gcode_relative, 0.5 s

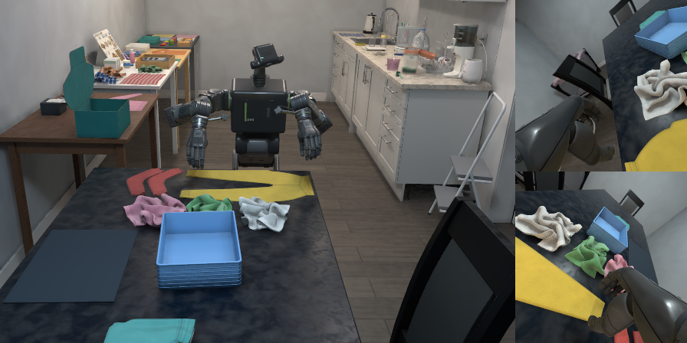R 725 -242 891, 0 0 -100, 100 -3 -1, 50, tips 15 15 125, 21 82 126, 4 78 125, -12 80 122, -27 81 109. L 770 172 949, 13 4 -99, -96 -24 -14, 51, tips 15 -13 124, 21 -79 126, 4 -80 125, -12 -79 122, -27 -83 110. Base. Camera 2671 -64 1632, -93 2 -37, 2 100 2

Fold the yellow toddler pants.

T1 G91 G1 X22.9 Y-23.2 Z-39.0 A0.2 B-0.3 C-0.5 S35.5
T1 M100 (thumb) 0.4 5.5 -0.2
T1 M100 (index) -0.1 -7.8 0.0
T1 M100 (middle) 0.1 -7.8 -0.5
T1 M100 (ring) 0.0 -8.4 0.1
T1 M100 (little) -0.1 -8.1 0.0
T2 G91 G1 X6.5 Y-48.8 Z-70.8 A-1.1 B4.0 C-1.8 S35.4
T2 M100 (thumb) -0.4 -6.9 -0.6
T2 M100 (index) -0.1 8.4 -0.5
T2 M100 (middle) 0.0 5.3 -0.5
T2 M100 (ring) 0.0 7.1 0.1
T2 M100 (little) -0.1 8.4 -0.3
